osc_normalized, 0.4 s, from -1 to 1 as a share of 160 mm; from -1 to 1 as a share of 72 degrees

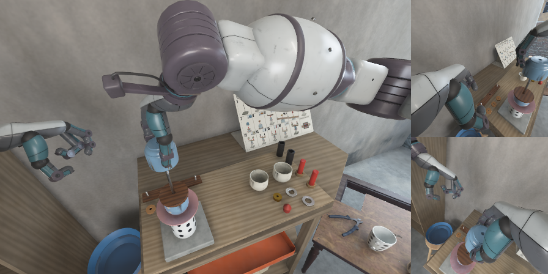R 719 61 388, 2 18 -98, 99 -11 0, 63, tips 22 15 153, 34 98 155, 9 99 154. L 855 233 347, -30 -29 -91, -69 73 -1, 29, tips 24 -24 133, 24 -92 135, 9 -54 93. Camera 374 143 652, 69 -41 -59, -57 -82 -10

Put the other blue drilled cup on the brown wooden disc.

[0.005, 0.008, -0.065, 0.000, 0.000, 0.000, 0.18, 0.000, 0.000, 0.000, 0.000, 0.000, 0.000, 0.000, 0.000, 0.000, -0.002, 0.006, 0.000, 0.000, 0.000, 0.000, 0.51, 0.000, 0.000, 0.000, 0.000, 0.000, 0.000, 0.000, 0.000, 0.000]
